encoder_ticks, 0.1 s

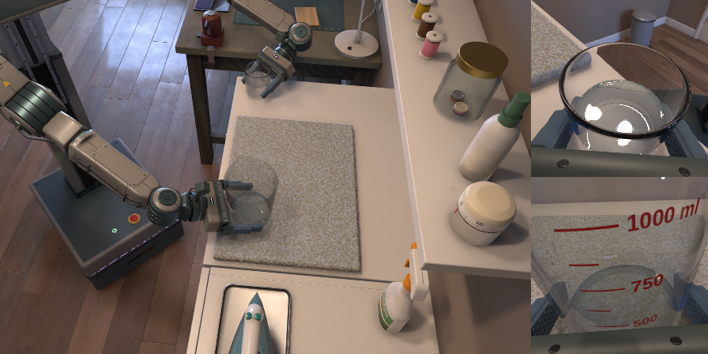R joints 45 -19 29 66 -44 89, 779 181 48, 43 85 -30, 89 -46 -3, 107. L joints 1 49 71 112 -96 74, 440 468 31, 4 -90 -44, -100 -4 0, 76. Torso joints 862. Camera 1216 -184 929, -44 41 -80, 65 76 3
2560,1830,2373,2797,1550,3060,107,2058,2602,2851,3324,959,2885,76,862

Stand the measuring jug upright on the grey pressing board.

2557,1829,2377,2793,1549,3063,110,2058,2601,2850,3321,960,2884,110,863
